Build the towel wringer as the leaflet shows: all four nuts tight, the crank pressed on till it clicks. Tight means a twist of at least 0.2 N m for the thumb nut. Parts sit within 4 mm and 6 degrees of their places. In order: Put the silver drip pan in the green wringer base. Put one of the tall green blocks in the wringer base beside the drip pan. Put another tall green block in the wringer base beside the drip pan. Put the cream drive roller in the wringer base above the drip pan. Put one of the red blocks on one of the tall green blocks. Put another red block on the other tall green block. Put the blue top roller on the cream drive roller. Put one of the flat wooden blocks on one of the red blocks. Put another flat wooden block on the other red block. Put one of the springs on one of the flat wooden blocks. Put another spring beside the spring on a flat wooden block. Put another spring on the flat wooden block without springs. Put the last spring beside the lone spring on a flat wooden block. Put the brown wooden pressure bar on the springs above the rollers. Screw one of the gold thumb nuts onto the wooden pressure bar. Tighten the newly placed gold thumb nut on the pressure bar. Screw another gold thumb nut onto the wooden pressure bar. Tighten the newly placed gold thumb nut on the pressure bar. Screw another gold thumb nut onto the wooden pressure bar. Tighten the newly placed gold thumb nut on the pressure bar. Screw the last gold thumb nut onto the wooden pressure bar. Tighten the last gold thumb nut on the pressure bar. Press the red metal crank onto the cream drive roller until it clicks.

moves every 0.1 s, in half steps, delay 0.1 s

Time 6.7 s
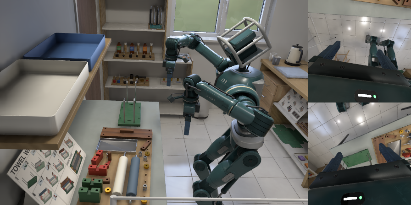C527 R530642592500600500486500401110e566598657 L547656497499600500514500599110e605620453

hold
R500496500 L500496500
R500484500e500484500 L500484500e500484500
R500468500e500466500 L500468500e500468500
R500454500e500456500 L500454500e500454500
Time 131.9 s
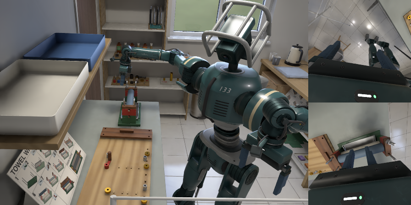C527 R458665624486599500506500600032e540618630 L584629390500600499447500585110e657594394

R479528390499510508500e474500495
R479526390497510507500e468500493
R482528392498510505500
R482524392498510505500
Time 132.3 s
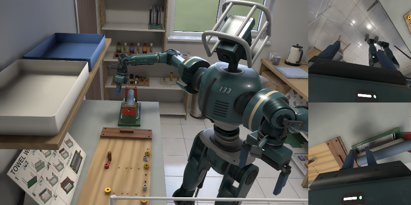C527 R454671601481598501514502599032e535618629 L584628390500600499447500585110e657594394

R487526391497510501500
R490522390498512499500
R494522390497514497500
R498520392498514495500
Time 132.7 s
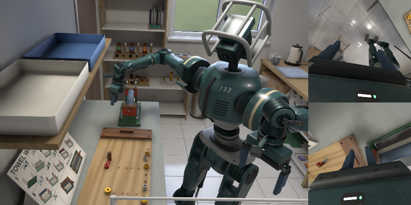C527 R451676578480598502522503598032e522615624 L584629390500600499447500585110e657594394

R499518390497514492500
R500520391497514492500
R503520390498514490500
R507520390498514490500
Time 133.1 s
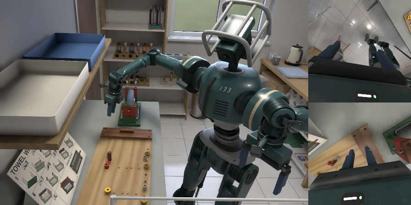C527 R451680555485599502532503595032e506614614 L584628390500600499447500585110e657594394

R506522389496516489500
R505526391496516489500e434498418
R506530393498514490500e439502411
R507536396498514490500e448506411
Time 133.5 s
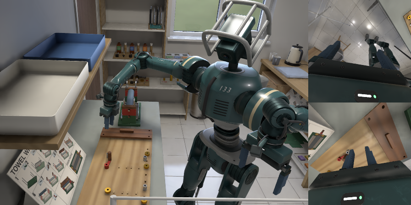C527 R452686531494600502543501590032e490614598 L584628390500600499447500585110e657593394

R505552406498514490500
R504566421497512492500
R505574450
R501570478498502499500
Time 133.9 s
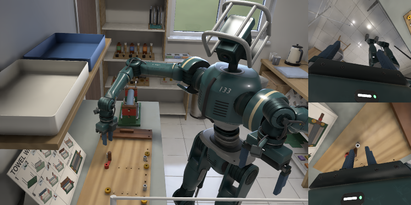C527 R454698512500600501551499586032e481617579 L584628390500600499447500585110e657594394

R500544496
hold
hold
hold
hold
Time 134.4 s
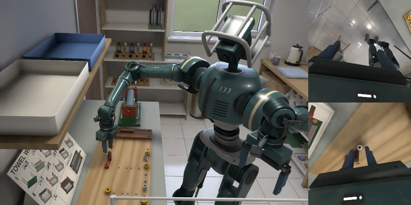C527 R454705511500600500551499586032e480621575 L584629390500600499447500585110e657594394

R500520500
R500538500
R502548501
R500544500
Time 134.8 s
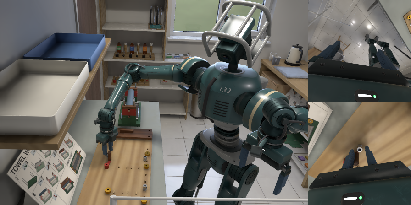C527 R454710511500600500551499586032e480623574 L584629390500600499447500585110e657594394

R500528500
hold
hold
R500500500500500500468
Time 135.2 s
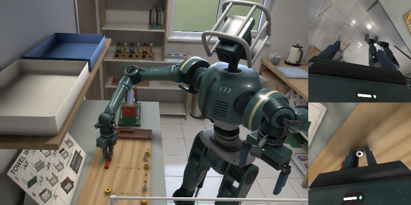C527 R454715511500600501551499586032e480626572 L584628390500600499447500585110e657594394

hold
R500500500
hold
hold
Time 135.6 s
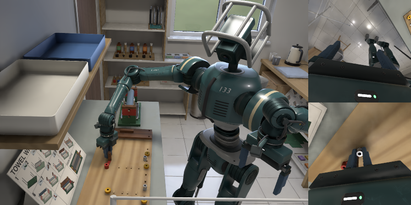C527 R454715511500600501551499586016e480626572 L584629390500600499447500585110e657594394

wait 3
R500480500
R500456500
R499424502
R504402506500498500500e503452528
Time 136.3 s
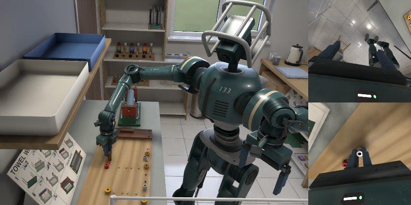C527 R454711511500600500551500586016e480624574 L584629390500600499447500585110e657594394

R509396528500496500500
R515406555501494503500
R522422580501492503500
R527438593500490504500
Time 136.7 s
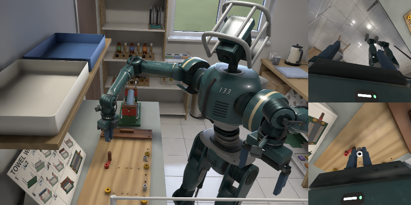C527 R455690517499600500549500587016e483615584 L584629390500600499447500585110e657594394

R528450600500488504500
R529456603503488503500
R527458606504488502500
R526460608502486501500
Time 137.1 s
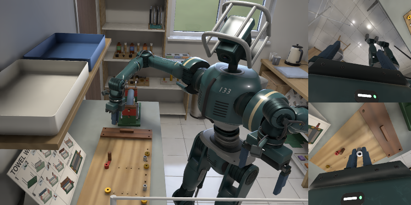C527 R461678537495600500542502591016e495613604 L584628390500600499447500585110e657594394

R525462607502486501500
R524464609502488501500
R524464609503488499500
R524466609501488498500
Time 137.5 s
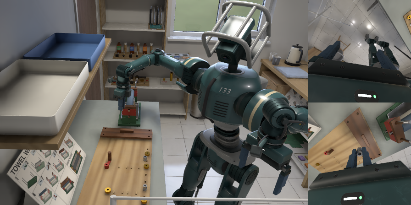C527 R466670560494600500533502594016e514615620 L584628390500600499447500585110e657594394

R521468610502488496500
R519472611502488496500
R516478612501486498500e573516519
R515482614501486498500e562516512
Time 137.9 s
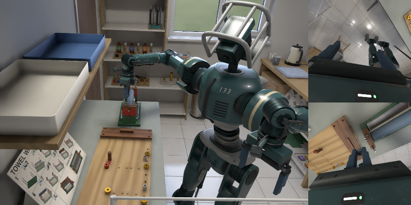C527 R471663583496600500525501597016e532618628 L584628390500600499447500585110e657594394

R512488615502488496500
R511492614503488497500e547490508
R510494616503486499500
R510496616501486498500
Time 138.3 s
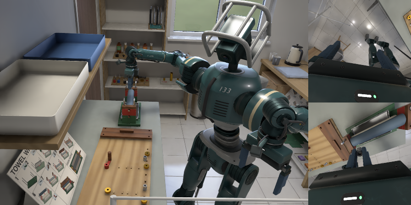C527 R473660607498600500515500599016e545620630 L584628390500600499447500585110e657594394

R510500616501486498500
R511502614501488498500
R511504614503488499500e506496501
R511508612503488499500e496500500
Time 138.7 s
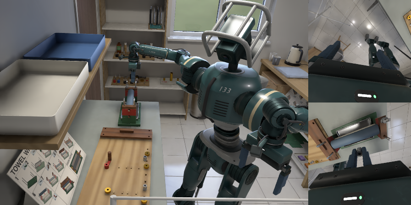C527 R476660632499600499505501600016e550618631 L584629390500600499447500585110e657594394

R509512603503488499500e489500500
R507514584501490498500
R503510547503494499500
R500504515
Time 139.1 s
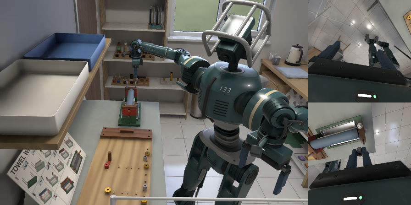C527 R478662653500600499497501600016e549617631 L584628390500600499447500585110e657594394

hold
R498500499500500500500
hold
hold
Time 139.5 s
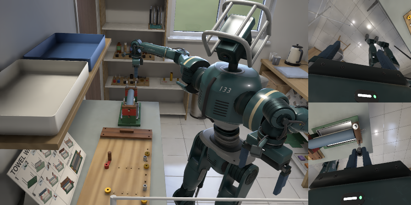C527 R478662655500600501496499600016e548617631 L584629390500600499447500585110e657594394

hold
hold
R498512499
R498522499
R500524500
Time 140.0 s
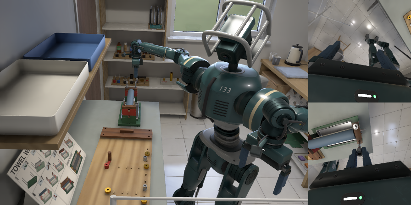C527 R478663655501600500496500600016e548617631 L584629390500600499447500585110e657594394

R500520500
R500518500
R500518500
R500518500
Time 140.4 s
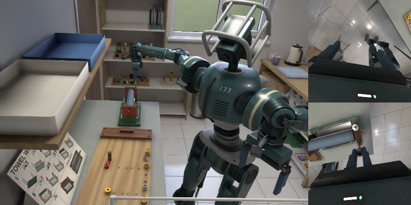C527 R478668655501600500496500600016e548618631 L584628390500600499447500585110e657594394

R500520500
R500522500
R500522500
R500514500
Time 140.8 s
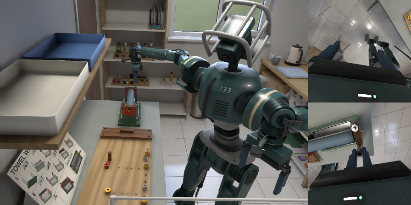C527 R478672655501600500496500600016e549619631 L584628390500600499447500585110e657594394

hold
hold
hold
R500516500e498514499
R500534500
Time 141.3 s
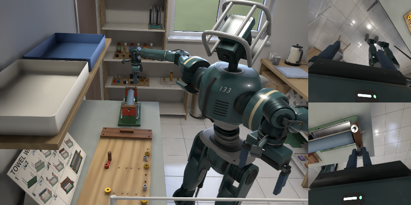C527 R478674655501600500496500600016e549619631 L584629390500600499447500585110e657594394

R500534500
R500522500
R501514498
R501510498500500500512
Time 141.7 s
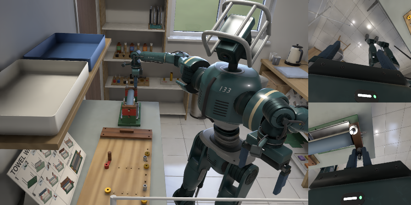C527 R478680655501600500496500600016e548621630 L584628390500600499447500585110e657594394

R500506500
hold
hold
hold
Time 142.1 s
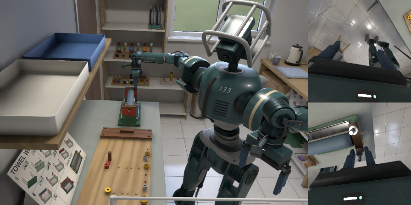C527 R478681655501600500496500600028e548622630 L584628390500600499447500585110e657594394

hold
R500454500
R502410496
R507398479500502500500e510482502
R513416456499504497497e517490501
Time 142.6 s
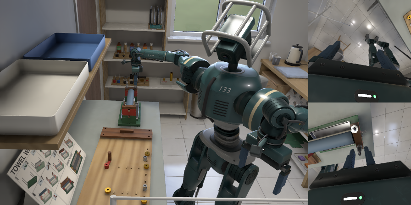C527 R478672655500600500496500600028e549619631 L584628390500600499447500585110e657594394

R519452427499508497500e532486501
R527486405499510497500e539480502
R530510393500510496500e539488500
R531522391500510496500e527502499
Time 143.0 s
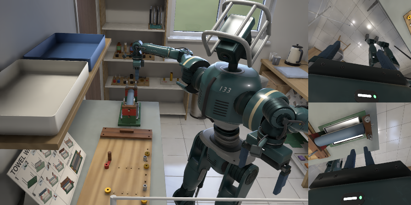C527 R482661641501600501501499600025e555616631 L584628390500600499447500585110e657594394

R527528394497512497500e522506499
R527532394497512497500e512508499
R526534393499512497500e504506500
R523534394499510497500e496506500
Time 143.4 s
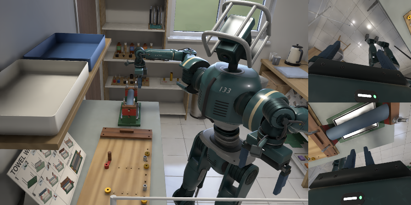C527 R488666619504600501509499600025e560616631 L584628390500600499447500585110e657594394

R521536393499510497500e482508501
R517538394499512497500
R515540393499512497500
R512536394499512497500
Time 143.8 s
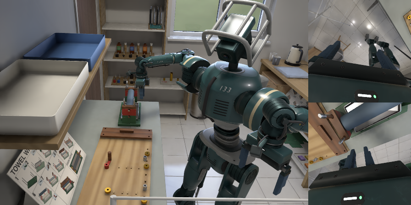C527 R492674596505600501517499599025e556617631 L584629390500600499447500585110e657594394

R509536395499512497500e427502496
R509538397499512497500e412502487
R508538394498512499500e400500478
R508538394500512500500e391496469
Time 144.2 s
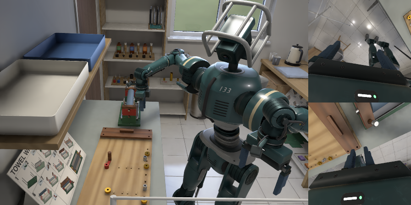C527 R494682574507600500525498597025e540617630 L584629390500600499447500585110e657594394

R508538394500514500500
R508536394499514502500
R509536395499512502500
R511536396501512503500
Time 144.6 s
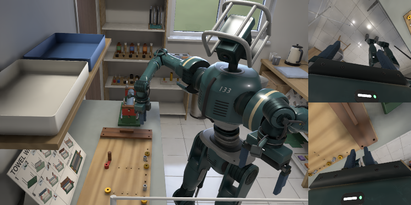C527 R496690552506600500534498594025e515615620 L584628390500600499447500585110e657594394

R511534396500514504500
R511534396500514504500e403508389
R511534396500514504500
R509534397499512506500
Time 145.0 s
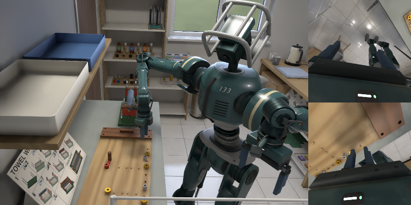C527 R499698529504600501543498590025e492617599 L584629390500600499447500585110e657594394

R511530406498512504500
R510524423498510504500
R505514454
hold
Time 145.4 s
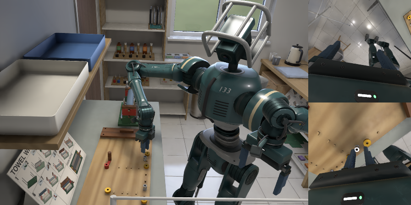C527 R501704510501600501550499586025e480622577 L584629390500600499447500585110e657594394

hold
hold
R500500500
hold
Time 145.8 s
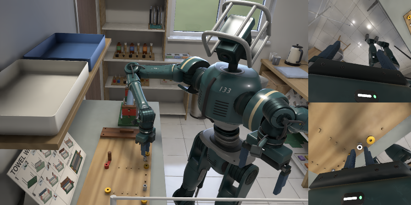C527 R501705508500600500551500586025e480622574 L584628390500600499447500585110e657594394

R500510500
R499528502e499506493
R499542502
R500548500
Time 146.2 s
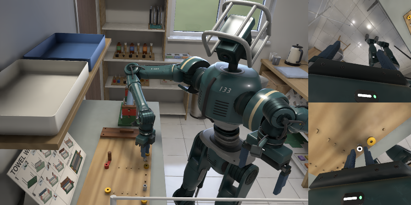C527 R501709508500600500551500586025e480623574 L584628390500600499447500585110e657594394

R502538501
R499518502
hold
hold
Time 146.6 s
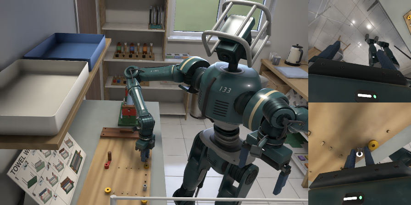C527 R501715508500600500551500586025e480627572 L584628390500600499447500585110e657594394

R500500500500500500475
hold
hold
hold
hold
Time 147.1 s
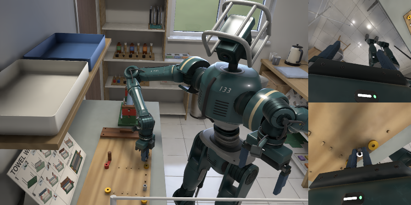C527 R501715508500600500551500586016e480627572 L584628390500600499447500585110e657594394

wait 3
R500480500
R499456502
R494426513500498500500
R490408528500494500500e510448551
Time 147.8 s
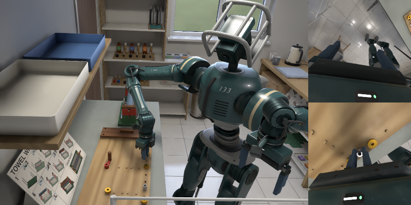C527 R501711508500600500551500586016e480625574 L584629390500600499447500585110e657594394

R479408552500490500500
R470420572500486500500
R465432585501482498500
R462440590503480499500
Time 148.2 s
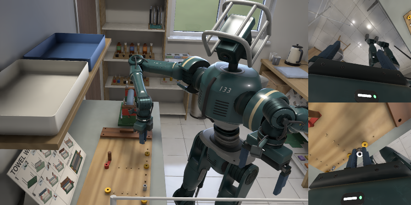C527 R497692518500600500545500589016e485615589 L584629390500600500447500585110e657594394

R460444594502482501500
R460446596502482501500
R459450598500480500500
R459452598501480498500
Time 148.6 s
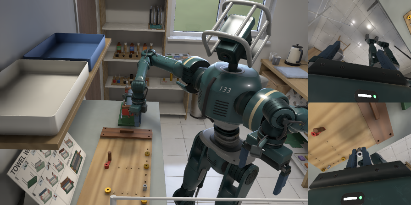C527 R488680538500600500532500595016e502613611 L584629390500600500447500585110e657594394

R459454598503480499500
R456456599502480501500e569522537
R455458601502480501500
R455462601502480501500
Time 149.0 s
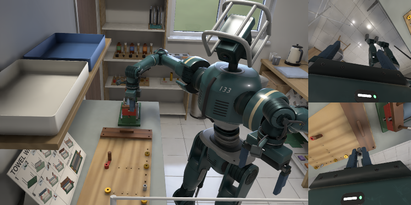C527 R479670558501600500518500598016e518616622 L584629390500600499447500585110e657594394

R455470602502480501500
R455478601502480501500
R459488591502482501500e523508508
R465496574502486501500e510512502
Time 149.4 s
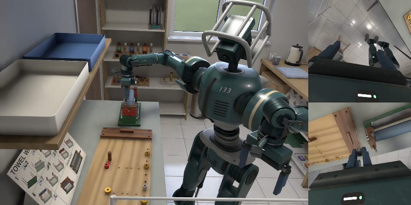C527 R470663580501600500503500600016e528619626 L584628390500600499447500585110e657594394

R478500545502492501500e505504502
Re500498500
hold
hold
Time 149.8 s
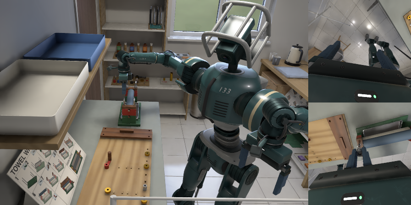C527 R466663590501600500496500600016e529620627 L584629390500600499447500585110e657594394

R498512499
R498522499
R498524499
R498520499
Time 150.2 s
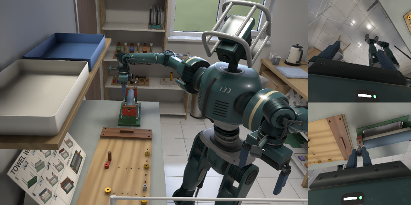C527 R465665590500600501496499600016e529620627 L584629390500600499447500585110e657594394

R500518500
R500518500
R500518500
R500520500
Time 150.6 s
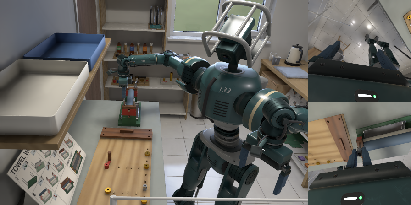C527 R465669590500600501496499600016e530619627 L584628390500600499447500585110e657594394

R500522500
R500522500
R500514500
hold
